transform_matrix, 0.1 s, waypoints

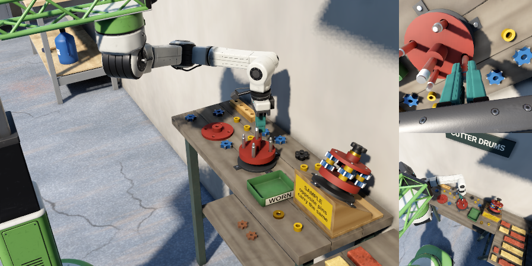R 760 -72 111, 0 0 -100, 34 94 1, 11. Base. Camera -23 -1310 990, 34 78 -52, 90 -44 -7
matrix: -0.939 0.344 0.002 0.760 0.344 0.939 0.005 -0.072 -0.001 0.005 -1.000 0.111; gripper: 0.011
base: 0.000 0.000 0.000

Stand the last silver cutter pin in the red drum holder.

matrix: -0.940 0.340 0.003 0.761 0.340 0.940 0.004 -0.072 -0.001 0.005 -1.000 0.096; gripper: 0.000
